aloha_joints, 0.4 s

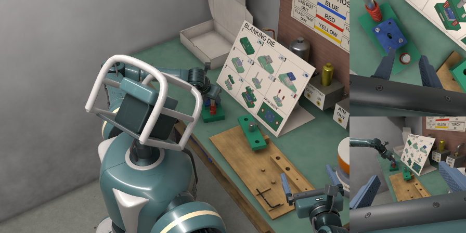R joints 25 19 18 123 -83 88 -34, 414 -166 336, 32 95 -7, 94 -31 11, 110. L joints 51 86 -61 114 -125 69 67, 448 475 110, 43 28 -86, 54 -84 -1, 45. Torso joints 357. Base. Camera -130 -765 1275, 23 70 -67, 92 -39 -9
[0.897, 1.495, -1.073, 1.982, -2.186, 1.197, 1.176, 0.41, 0.436, 0.330, 0.307, 2.144, -1.446, 1.541, -0.595, 1.00, 0.357, 0.000, 0.000, 0.000]

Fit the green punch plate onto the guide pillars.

[1.056, 1.348, -1.060, 2.034, -2.169, 1.435, 1.207, 0.41, 0.433, 0.329, 0.308, 2.145, -1.446, 1.541, -0.598, 1.00, 0.358, 0.000, 0.000, 0.000]
